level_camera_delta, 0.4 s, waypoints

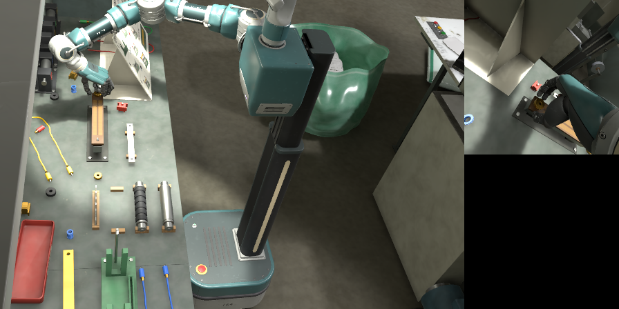R -237 1294 1460, 1 100 1, 98 -1 22, 33, tips 15 22 124, 24 71 125, 7 71 125, -10 41 66, -21 39 60. Base. Camera 1389, 13 72 69, 98 -18 0

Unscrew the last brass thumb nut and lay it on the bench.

R501502500500590502499t500500500i500499500m500500500r500500500l500500500
